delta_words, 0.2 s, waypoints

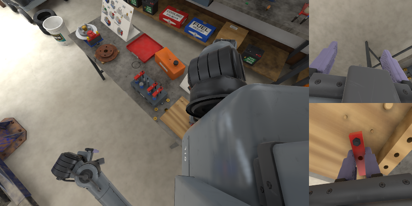R 281 968 233, 0 100 0, 99 0 -13, 21. L -301 718 -23, 0 100 0, 9 0 100, 94. Base. Head -85 68. Camera 1020, 0 93 38, 100 0 0

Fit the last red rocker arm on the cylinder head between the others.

R left 34 up 26 away 30 cw 3 close 21 L right 0
